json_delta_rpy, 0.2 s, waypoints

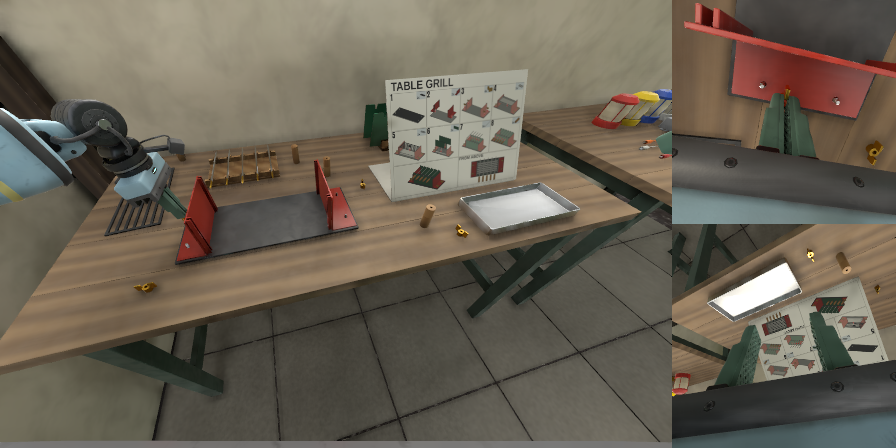R 440 -384 313, 47 1 -88, -1 100 1, 50. L 593 361 65, 5 -17 -98, -97 -25 0, 3. Base. Head 0 47. Camera 216 0 422, 69 0 -73, 0 -100 0

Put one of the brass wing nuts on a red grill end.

{"right": {"position": {"x": 0.2, "y": 0.0, "z": -0.3}}, "left": {"position": {"x": 12.0, "y": 0.0, "z": -6.0}, "rotation": {"roll": 0.0, "pitch": 0.0, "yaw": 0.1}, "grip": 0.00}, "base": {"forward": 0.1, "left": -0.1, "turn_left": 0.0}, "head": {"pan": -0.1, "tilt": -0.1}}
